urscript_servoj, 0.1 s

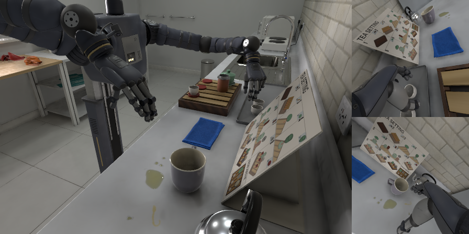R joints 34 123 -31 129 100 -45 26, 388 -412 1124, 0 0 -100, 100 0 0, 96, tips 15 -12 123, 21 106 124, 4 106 125, -13 107 122, -28 104 102. L joints 72 37 -66 79 90 -67 -27, 621 135 994, -1 0 -100, -45 89 0, 62, tips 15 -9 124, 24 -85 125, 7 -85 126, -10 -40 66, -22 -39 59. Torso joints 716. Base. Camera 681 -808 1364, -35 80 -48, 92 40 0
servoj([0.5969, 2.1520, -0.5372, 2.2556, 1.7526, -0.7803, 0.4583]) # right
rq_move(0) # right
set_thumb([0.015, -0.012, 0.123]) # right
set_index([0.021, 0.106, 0.124]) # right
set_middle([0.004, 0.106, 0.125]) # right
set_ring([-0.013, 0.107, 0.122]) # right
set_little([-0.028, 0.104, 0.102]) # right
servoj([1.2602, 0.6407, -1.1443, 1.3795, 1.5683, -1.1715, -0.4718]) # left
rq_move(92) # left
set_thumb([0.015, -0.009, 0.124]) # left
set_index([0.024, -0.085, 0.125]) # left
set_middle([0.007, -0.085, 0.126]) # left
set_ring([-0.010, -0.040, 0.066]) # left
set_little([-0.022, -0.039, 0.059]) # left
set_torso([0.716])
set_base([0.000, 0.000, 0.0000])

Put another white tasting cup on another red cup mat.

servoj([0.5992, 2.1533, -0.5383, 2.2565, 1.7549, -0.7809, 0.4570]) # right
servoj([1.2687, 0.5409, -1.1403, 1.1730, 1.5519, -1.1522, -0.5581]) # left
set_little([-0.022, -0.040, 0.059]) # left
set_base([0.000, 0.000, 0.0005])
